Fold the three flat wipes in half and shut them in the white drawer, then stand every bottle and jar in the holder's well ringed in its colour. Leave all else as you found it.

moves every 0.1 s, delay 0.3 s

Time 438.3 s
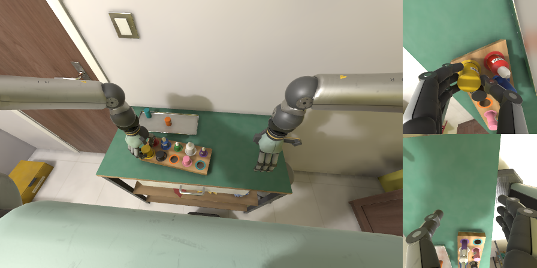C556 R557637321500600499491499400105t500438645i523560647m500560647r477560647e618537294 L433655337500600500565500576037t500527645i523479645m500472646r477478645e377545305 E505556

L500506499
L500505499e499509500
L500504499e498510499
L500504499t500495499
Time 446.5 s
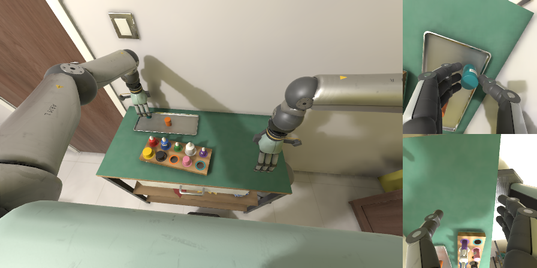C556 R557637320500600499491499400105t500438645i523560647m500560647r477560647e618537294 L420659399500600500483500598031t500524645i523478646m500476647r477478646e418560328 E505556

hold
Lt500493498i500503499m500507498r500503499
Li500502500m500509498r500502500
hold
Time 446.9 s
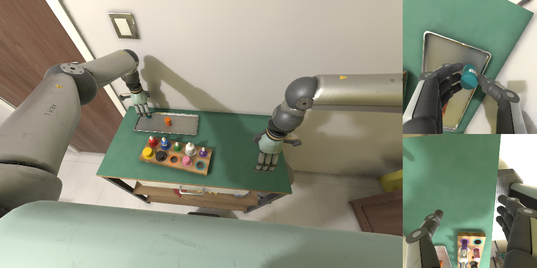C556 R557637320500600499491499400105t500438645i523560647m500560647r477560647e618537294 L420659399500600500483500598029t500522645i523479646m500476647r477479646e418560328 E505556

hold
L500495498i500501500r500501500
L500491498m500510498
L500487497
L501485497
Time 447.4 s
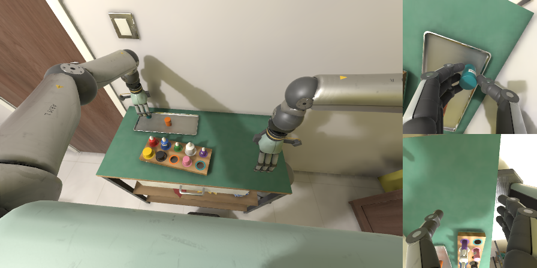C556 R557637320500600499491499400105t500438645i523560647m500560647r477560647e618537294 L420659399500600500483500598028t500521644i523482646m500475647r477482646e418560328 E505556

L500484497
L500484497
L503483494
L507483491
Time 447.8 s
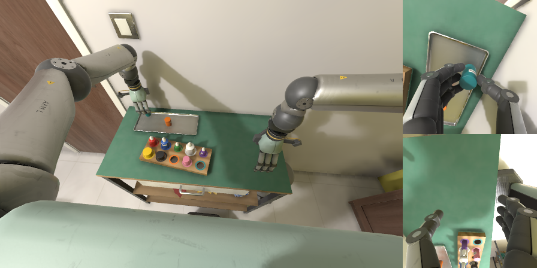C556 R557637320500600499491499400105t500438645i523560647m500560647r477560647e618537294 L420654399500600500483500599028t500521644i523482646m500476647r477482645e416557328 E505556

L510482486
L515482481500500499500
L519482477
L521482475e484486493
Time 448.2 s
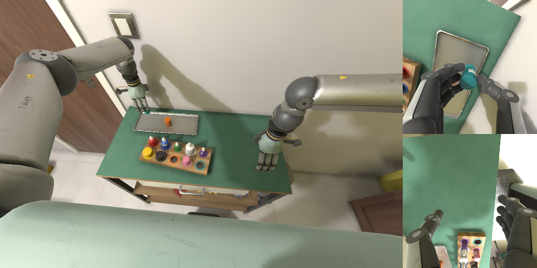C556 R557637320500600499491499400105t500438645i523560647m500560647r477560647e618537293 L422646395500600500483500599028t500521644i523482645m500476647r477482645e409550325 E505556

L524483473e490481494
L524485473e493483495
L524487473e495488496
L522487475e498485497
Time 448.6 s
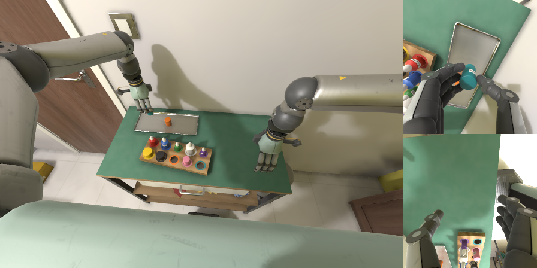C556 R557637321500600499491499400105t500438645i523560647m500560647r477560647e618537294 L431639386500600501483500599028t500521644i523482645m500476647r477482645e400543322 E505556

L520490476
L520492477
L520493478e502494500
L520493478e504488500
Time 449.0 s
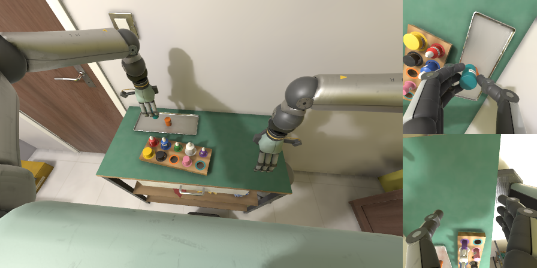C556 R557637321500600499491499400105t500438645i523560647m500560647r477560647e618537294 L441633375500600501483499599028t500521644i523482645m500476647r477482645e397537319 E505556

L520492478e506489501
L520493478e504494501
L520494478
L520494478
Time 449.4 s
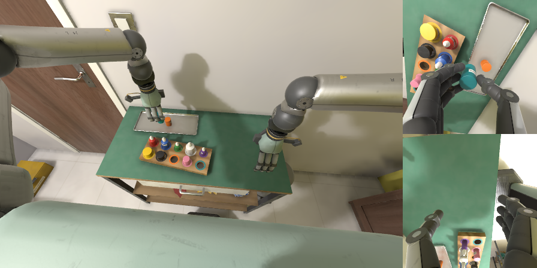C556 R557637321500600499491499400105t500438645i523560647m500560647r477560647e618537294 L450631366500600501483499599028t500521644i523482645m500476647r477482645e398533319 E505556

L520495478499500499500
L520496478
L521497477e513491504
L521498477e515487504
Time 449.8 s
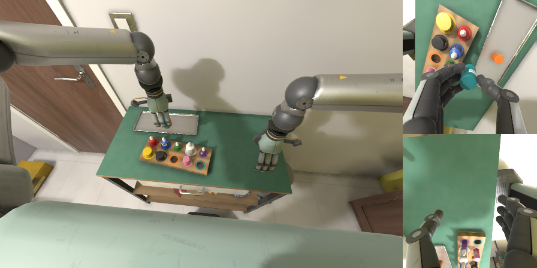C556 R557637321500600499491499400105t500438645i523560647m500560647r477560647e618537294 L457629358500600501483499599028t500521644i523482645m500476647r477482645e399532319 E505556

L521498477e513492504
L521500476i500501500m500511497r500501500
L520500477
L520501476
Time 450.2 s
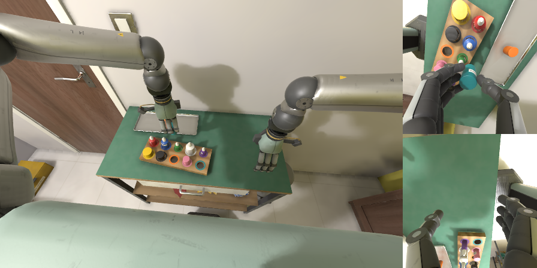C556 R556637321500600499491499400105t500438645i523560647m500560647r477560647e617537294 L467628348500600500483500599028t500521644i523482645m500476647r477482645e403528321 E505556

L521501476
L522501476
L521502477499500500500
L520503478
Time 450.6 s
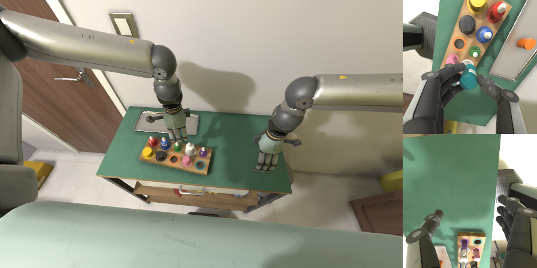C556 R557637321500600499491499400105t500438645i523560647m500560647r477560647e618537294 L476629339500600500483500599028t500521644i523483645m500476647r477483645e408528322 E505556

L519504480
L518505481
L518511482t500495499
L518518483r500499500e524511507
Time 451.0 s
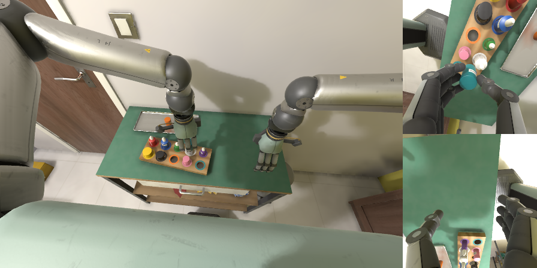C556 R556637321500600499491499400105t500438645i523560647m500560647r477560647e617537294 L486630329500600500483500599028t500521644i523483645m500476647r477483645e417530326 E505556

L516523486i500499500m500510497e524514506
L511524490
L505521493
L500515497
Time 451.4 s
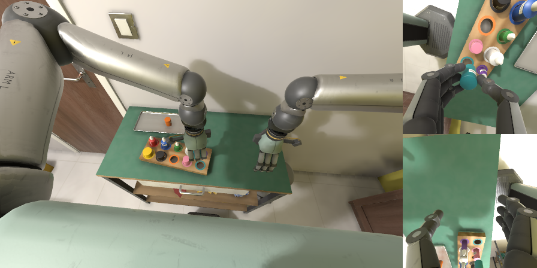C556 R556637321500600499491499400105t500438645i523560647m500560647r477560647e617537294 L494638322500600500483500599028t500522645i523483645m500476647r477483645e427534329 E505556

L499512499
L499511500
L499510499
L499509499e499512501
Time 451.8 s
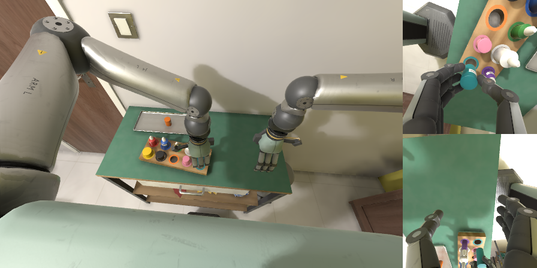C556 R556637321500600499491499400105t500438645i523560647m500560647r477560647e617537294 L495645320500600500483500599028t500522645i523482645m500477647r477482645e430539330 E505556

L499506499e501511500
L499504500
hold
hold
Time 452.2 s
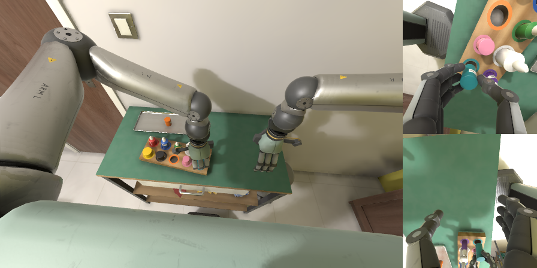C556 R556637321500600499491499400105t500438645i523560647m500560647r477560647e617537294 L495650320500600500483500599028t500522645i523482645m500477647r477482645e430543330 E505556

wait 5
L499500500
hold
hold
L499499499
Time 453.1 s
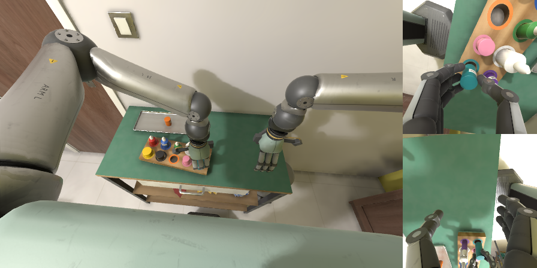C556 R556636321500600499491499400105t500438645i523560647m500560647r477560647e617537294 L495650321500600500483500599028t500522645i523482645m500477647r477482645e430544330 E505556

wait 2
L499500499
L499502500
L499503500
L499503499
L499502499
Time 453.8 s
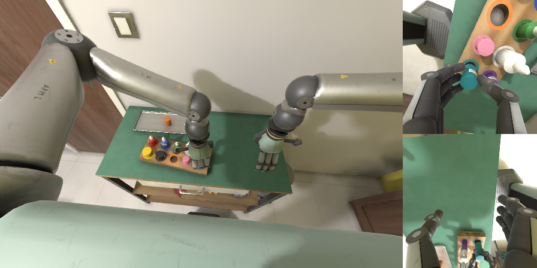C556 R556636321500600499491499400105t500438645i523560647m500560647r477560647e617537294 L495650321500600500483500599028t500522645i523482645m500477647r477482645e430544330 E505556

L499501499
hold
L499500499
hold
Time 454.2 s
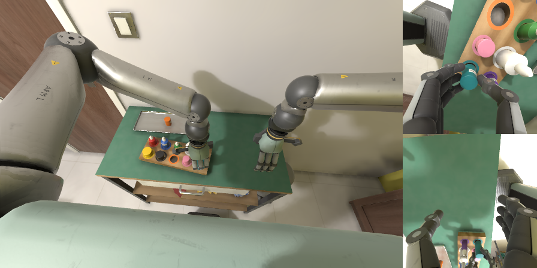C556 R556636321500600499491499400105t500438645i523560647m500560647r477560647e617537294 L495652321500600500483500599028t500522645i523482645m500477647r477482645e430545330 E505556

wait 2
L499501499
L499503499
L499504499
L499505500
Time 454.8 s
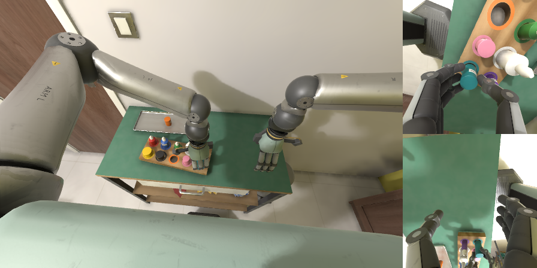C556 R556636321500600499491499400105t500438645i523560647m500560647r477560647e617537294 L495652321500600500483500599028t500522645i523482645m500477647r477482645e430545331 E505556

L499506500
L499507499
L499506499
L499505499
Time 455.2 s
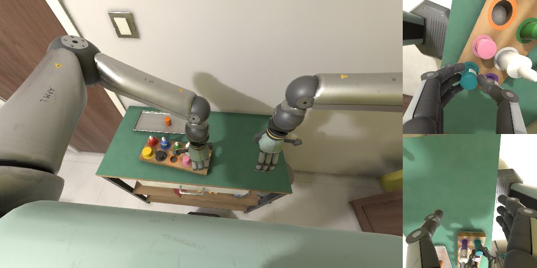C556 R556636321500600499491499400105t500438645i523560647m500560647r477560647e617537294 L495655321500600500483500599028t500522645i523482645m500477647r477482645e430547331 E505556

L500504499
L500503499
hold
L499500499
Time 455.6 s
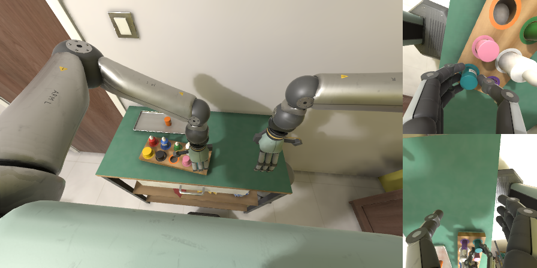C556 R556636321500600499491499400105t500438645i523560647m500560647r477560647e617537294 L495657321500600500483500599028t500522645i523482645m500477647r477482645e430549331 E505556

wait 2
Lt500497499m500505499
Lt500499500m500500501
Lt500501500i500499500m500499500r500499500
Lt500501500
Lt500502500i500498500m500499499r500498500
Li500498500r500498500
Lt500505500i500494500m500495500r500494500
Lt500506500i500492501m500495500r500492501
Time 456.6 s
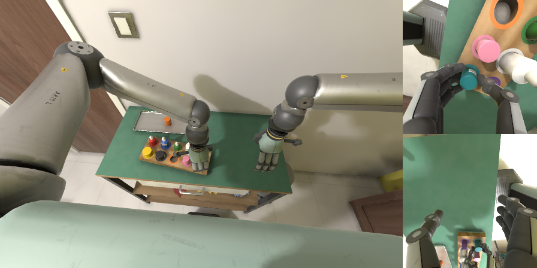C556 R556636321500600499491499400105t500438645i523560647m500560647r477560647e617537294 L495658321500600500483500599031t500524645i523481646m500475647r477481646e430550331 E505556

Lm500497500r500493501
Li500495501r500495501
Lm500501500
hold
hold
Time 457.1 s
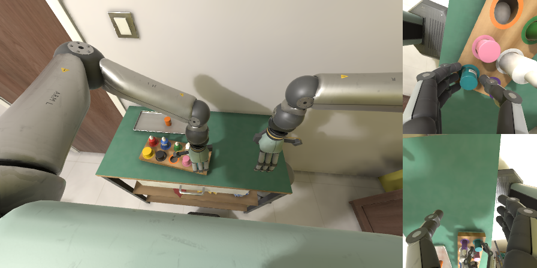C556 R556636321500600499491499400105t500438645i523560647m500560647r477560647e617537294 L495658321500600500483500599040t500529645i523474646m500471647r477474646e430550331 E505556

hold
L499493499
L499486499
L499480499
L499478499
L499477499
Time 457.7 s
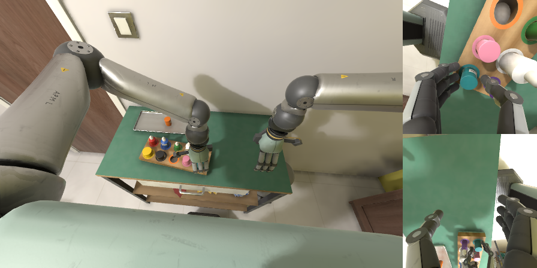C556 R556636321500600499491499400105t500438645i523560647m500560647r477560647e617537294 L495657321500600500483500599041t500530645i523472647m500471647r477472647e430549331 E505556

L500477499
L499480499
L499484500i500499500r500499500
L496488503
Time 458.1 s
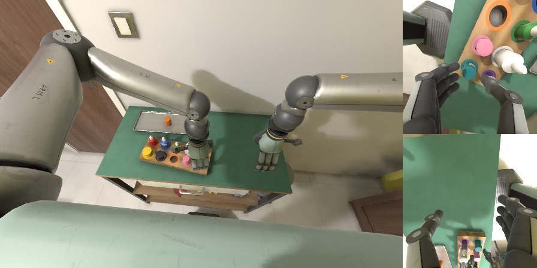C556 R556636321500600499491499400105t500438645i523560647m500560647r477560647e617537294 L495648321501600500483500599041t500530645i523472647m500471647r477472647e429543330 E505556

L493490508t500501500m500499500
L488491515500499500500r500499500e489491497
L483492522i500499500
L479493528501499500500
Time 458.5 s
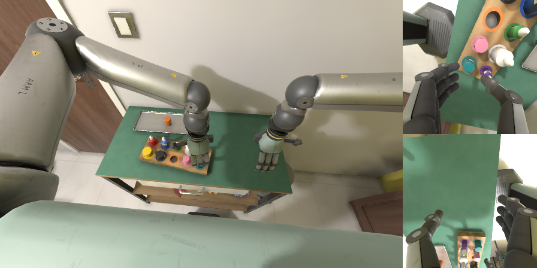C556 R556636321500600499491499400105t500438645i523560647m500560647r477560647e617537294 L494640322500600500483500599041t500530645i523472647m500471647r477472647e426538329 E505556

L476494531t500501500i500499500r500499500
L475494533500498500500
L475495533t500501500i500499500m500499500r500499500
L477496532501499500500
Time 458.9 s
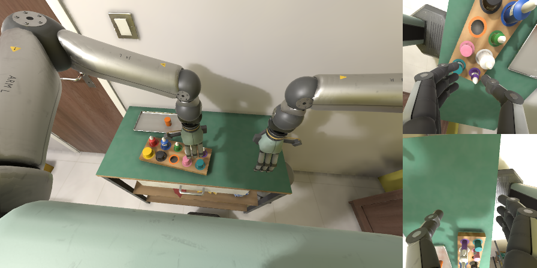C556 R556637321500600499491499400105t500438645i523560647m500560647r477560647e617537294 L488638331500600500482500598042t500531645i523471647m500471647r477471647e420536328 E505556

L478498531501499500500t500501500i500499500r500499500
L478501529e495499498
L478503528500499501500
L479505529501498500500
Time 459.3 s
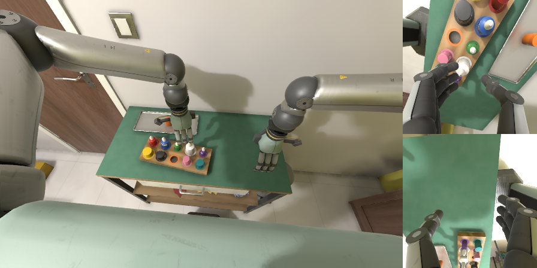C556 R557637321500600499491499400105t500438645i523560647m500560647r477560647e618537294 L478636346500600500480500598043t500531645i523470647m500470647r477470647e412535325 E505556

L479508530501498500500t500501500i500499500m500499500r500499500
L477511531
L477512530500499500500t500501500i500499500
L478512530t500501500m500499500r500499500
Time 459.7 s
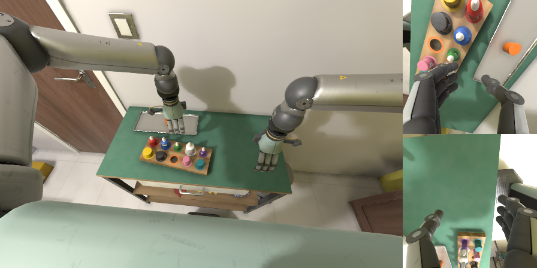C556 R556637321500600499491499400105t500438645i523560647m500560647r477560647e617537294 L468638359500600500478500597044t500532645i523470647m500470647r477470647e409535324 E505556

L480513528501499500500t500501500i500499500
L481512525
L484510522501499500500t500501500i500499500m500499500r500499500
L487509518
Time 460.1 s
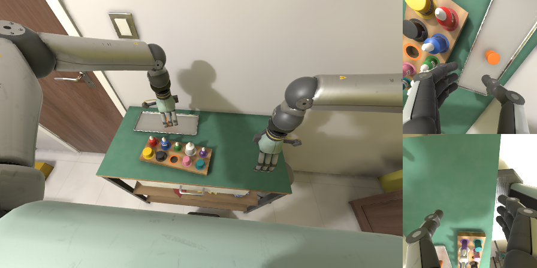C556 R557637321500600499491499400105t500438645i523560647m500560647r477560647e618537294 L457644374500600499476501597046t500533645i523469647m500469647r477469647e410540326 E505556

L490506513500499500500
L494502507
hold
hold
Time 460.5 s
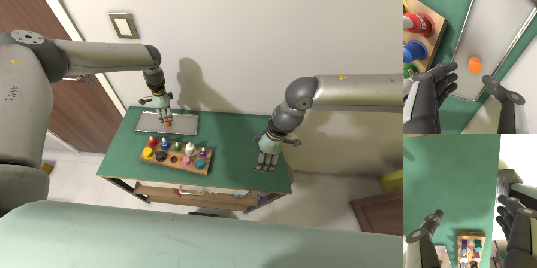C556 R557637321500600499491499400105t500438645i523560647m500560647r477560647e618537294 L451648384501600500475501597047t500533645i523468647m500468647r477468647e413544327 E505556

L500499498
hold
hold
L500504499
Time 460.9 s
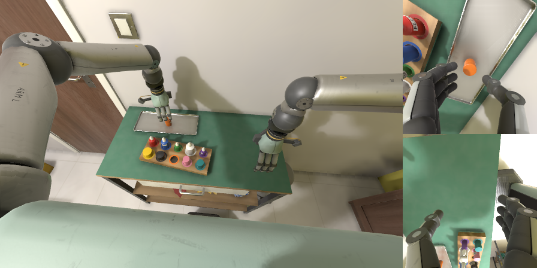C556 R556637320500600499491499400105t500438645i523560647m500560647r477560647e618537294 L450649385501600499475501597047t500533645i523468647m500468647r477468647e413544327 E505556

L500508499
L500511499
L500512500
L500513499
